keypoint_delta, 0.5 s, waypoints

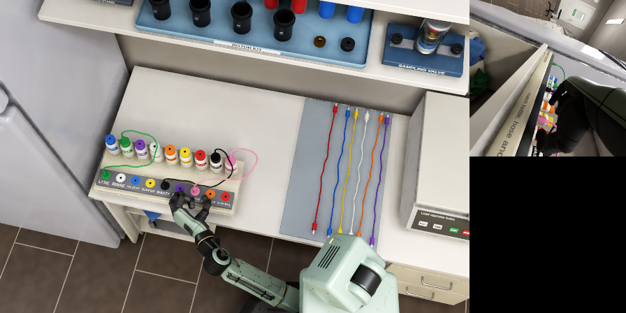R -171 1700 620, 15 24 96, -97 -14 19, 39, tips 20 16 141, 20 96 140, 8 53 90, -13 48 79. Base. Camera 2530, -2 91 41, 100 2 0

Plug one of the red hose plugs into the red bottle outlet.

R492482455504500499495498501t500501498i500500500m500500500r500500500 B500500500
